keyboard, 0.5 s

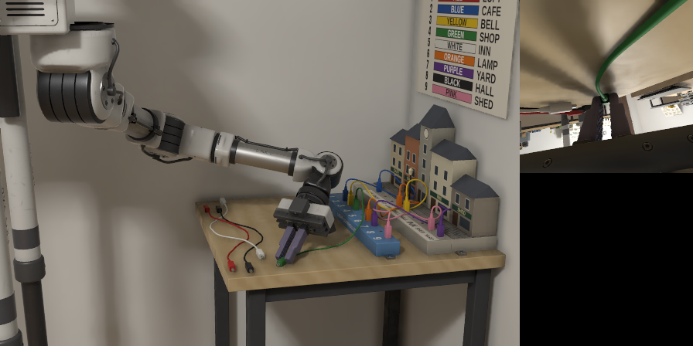R 51 502 1263, -41 60 -68, 86 0 -52, 11. Base. Camera 517, 0 25 97, 100 0 0

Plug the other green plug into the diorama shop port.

> d40 r78 w40 i8 e5 l11 x11
